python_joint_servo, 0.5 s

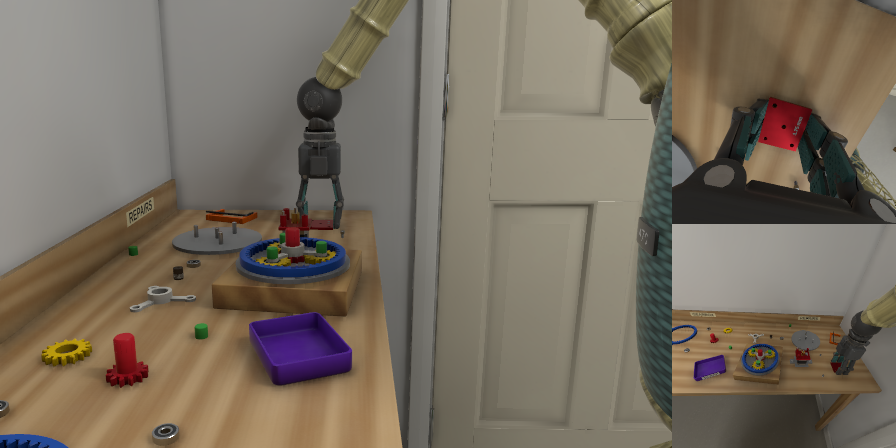R joints 146 22 -9 109 -22 -35 77, 669 -444 17, 0 0 -100, -98 -19 0, 51. Torso joints 497. Camera 392 642 295, 21 -94 -25, -98 -22 0
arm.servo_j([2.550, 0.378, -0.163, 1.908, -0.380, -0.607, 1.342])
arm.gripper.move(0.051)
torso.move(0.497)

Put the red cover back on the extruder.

arm.servo_j([2.642, 0.370, -0.163, 1.902, -0.371, -0.705, 1.338])
arm.gripper.move(0.042)
